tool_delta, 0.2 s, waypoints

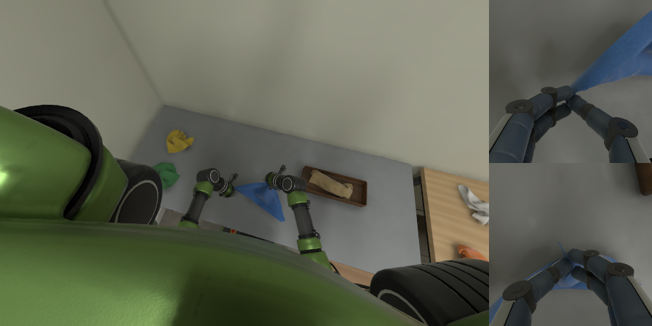R 142 887 282, 5 98 17, 87 4 -49, 0, tips 0 -7 146, 12 6 148, -12 7 147. L -72 917 264, 10 96 27, 75 10 -65, 0, tips 0 6 146, 12 -6 147, -12 -5 147. Base. Head 18 66. Camera 1823, 0 91 41, 100 0 0

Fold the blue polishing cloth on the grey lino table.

R507513476502507505500t500511495i500490495m500493497 L521498475505507514500t500490496i500507497m500508497 B500500500
